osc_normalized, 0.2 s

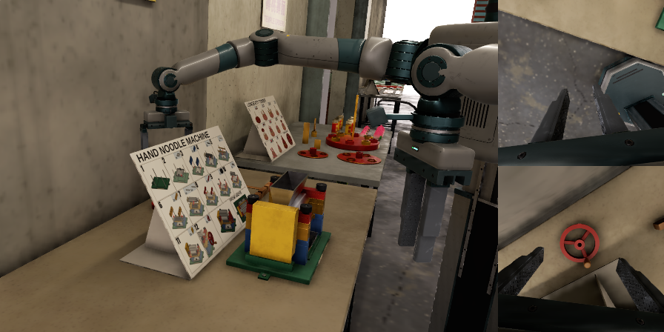R 684 -547 139, -1 0 -100, -99 -11 1, 122. L 485 249 213, 0 0 -100, -32 -95 0, 40. Base. Camera 952 653 483, -40 -88 -27, -91 40 5

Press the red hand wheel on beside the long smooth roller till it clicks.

[-0.003, 0.002, -0.213, -0.004, -0.004, -0.160, -0.90, 0.000, 0.000, 0.000, 0.000, 0.000, 0.000, 0.37, 0.000, 0.000, 0.000]
